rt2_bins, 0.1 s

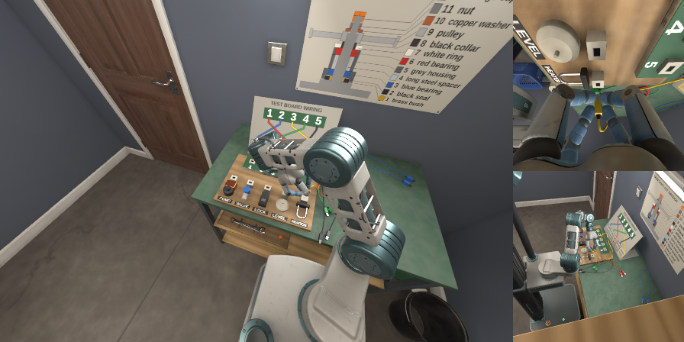R 426 131 100, 0 -60 -80, 70 -57 43, 20, tips 0 -19 156, 16 0 155, 0 20 157, -21 0 157. Base. Head 20 52. Camera 11 188 706, 58 21 -79, 33 -94 0

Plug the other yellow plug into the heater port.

0 128 128 124 126 127 128 246 128 128 128 128 128 128 128 128 128 128 128 128 128 128 128 128 128
